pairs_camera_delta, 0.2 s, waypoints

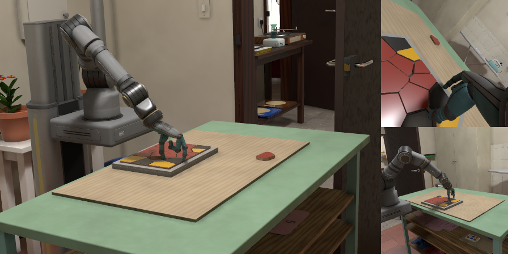R -51 89 1820, 5 97 24, 93 4 -37, 37, tips 13 6 105, 13 73 105, 5 38 53. Base. Camera 552, -4 -97 -23

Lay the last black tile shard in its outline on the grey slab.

position x=+12 y=-25 z=-4 rotation rx=+0.0 ry=+1.0 rz=+0.2 grip=+7 thumb thumb_x=+0 thumb_y=-6 thumb_z=+0 index index_x=+0 index_y=+5 index_z=+0 middle middle_x=+0 middle_y=-1 middle_z=+5
